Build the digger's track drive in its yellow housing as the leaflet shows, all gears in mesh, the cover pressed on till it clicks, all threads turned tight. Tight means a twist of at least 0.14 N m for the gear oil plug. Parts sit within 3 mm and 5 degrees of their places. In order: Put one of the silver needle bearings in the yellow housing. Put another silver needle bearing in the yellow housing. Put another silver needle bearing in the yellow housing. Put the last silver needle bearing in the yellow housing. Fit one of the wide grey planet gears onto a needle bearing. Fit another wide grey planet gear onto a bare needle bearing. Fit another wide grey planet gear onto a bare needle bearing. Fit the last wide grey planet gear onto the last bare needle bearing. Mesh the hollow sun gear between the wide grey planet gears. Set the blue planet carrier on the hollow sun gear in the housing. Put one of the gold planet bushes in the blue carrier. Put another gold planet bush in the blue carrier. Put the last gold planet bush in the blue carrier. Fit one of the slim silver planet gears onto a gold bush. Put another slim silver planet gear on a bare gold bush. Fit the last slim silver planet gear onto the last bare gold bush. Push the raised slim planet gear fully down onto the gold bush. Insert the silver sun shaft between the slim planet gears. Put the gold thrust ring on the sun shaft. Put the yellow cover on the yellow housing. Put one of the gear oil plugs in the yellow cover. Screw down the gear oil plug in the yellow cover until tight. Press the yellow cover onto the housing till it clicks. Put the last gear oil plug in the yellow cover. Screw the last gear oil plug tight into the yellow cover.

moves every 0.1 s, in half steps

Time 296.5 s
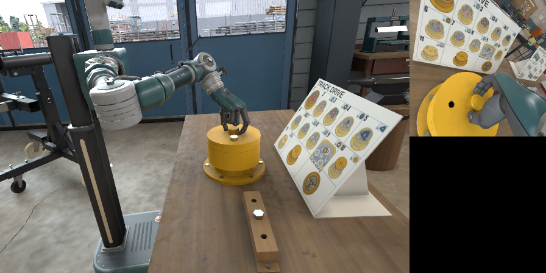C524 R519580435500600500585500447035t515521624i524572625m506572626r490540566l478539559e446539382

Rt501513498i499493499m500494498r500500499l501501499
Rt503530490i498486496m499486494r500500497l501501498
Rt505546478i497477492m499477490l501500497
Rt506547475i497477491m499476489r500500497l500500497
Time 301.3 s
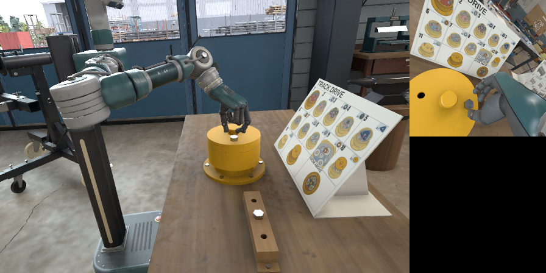C524 R518574420500600500594500465034t515518627i523579628m505555617r490540566l478539560e430535376

Rt500470496i494527495m501489459
Ri494514496
Rm500500488
Rm500500496
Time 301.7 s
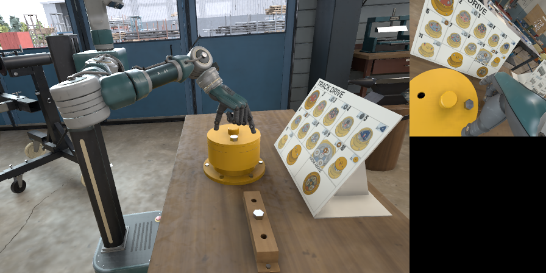C524 R518574420500600500594500465070t515489623i516606624m506544576r490540566l478539560e430535376

hold
Rt500509502i500498501
R496500502t500515502i500492502
R496504502t501516498i500489501
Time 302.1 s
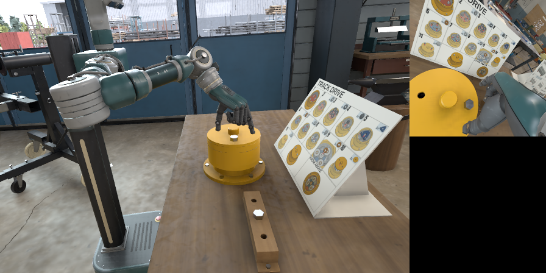C524 R518575420500600500594500465058t515499625i515600625m506543574r490540566l478539560e430535376

R498506501t500513493i500488501
R499504503t500511486i500489494
R499504503t501510485i500488487
R497504503t501510489i500488483
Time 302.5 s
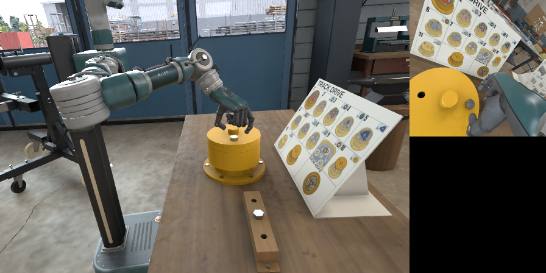C524 R518576420500600500594500465034t516514610i515583617m506543574r490540566l478539560e430535376

R496504502t501506494i501490487
R496504502i501491494
R498506501t500504499i500497498
R498506501t500501500
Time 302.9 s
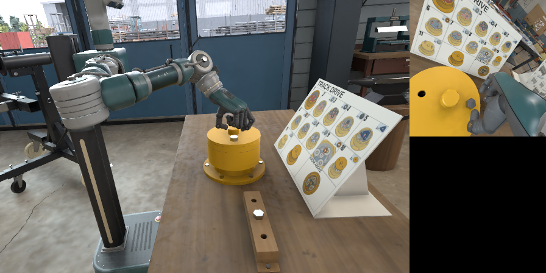C524 R518577420500600500594500465023t517520606i516574607m506543574r490540566l478539560e429535376

R498504501t500507499i501494498m500500499r500500499l501500499
R499504503t500499500i500498500m501500500r500500501l501500500
R499504503t500503499i501495499r500501500
R496506502t501513496i502487495m500500498r500501498l500500498
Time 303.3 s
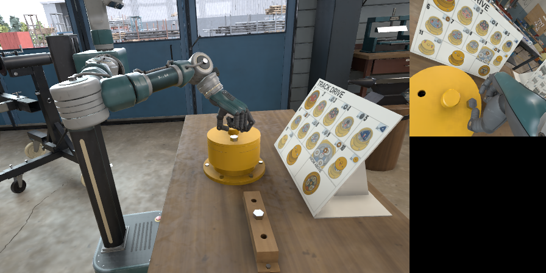C524 R518578420500600500594500465019t516523606i517570606m507543574r490540566l479539559e429535376

R496506502t500499500i500499500m499500500r499500500l499500500
R496504502t500497501i499505502r500500501l500500501
R499504503
R499504503t500497501m500500501
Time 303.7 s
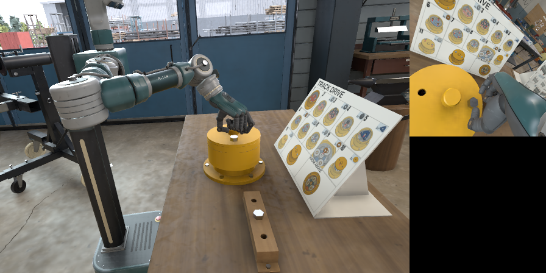C524 R518580420500600500594500465019t517523606i517571607m506543574r490540566l479539560e429535376

hold
hold
hold
R496508502
R495518502
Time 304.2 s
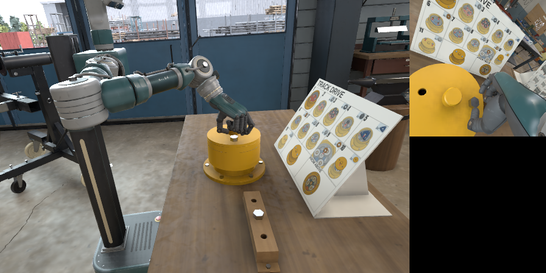C524 R518581420500600500594500465020t517522606i517572607m506543574r490541566l479539560e429535376

R496524502
R496520502
R498512501
hold
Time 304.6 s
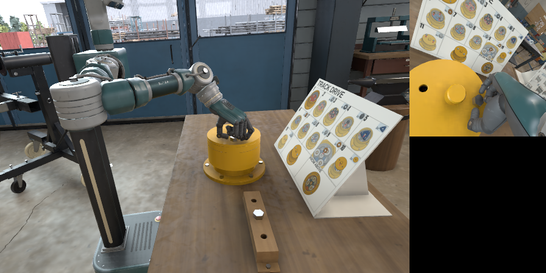C524 R517585420500600500594500465020t517522606i517572607m506543574r490541566l479539560e429536376

hold
Rt500502500i500498500
Rt501508500i501492500
Rt501512500i502489500
Ri501488500
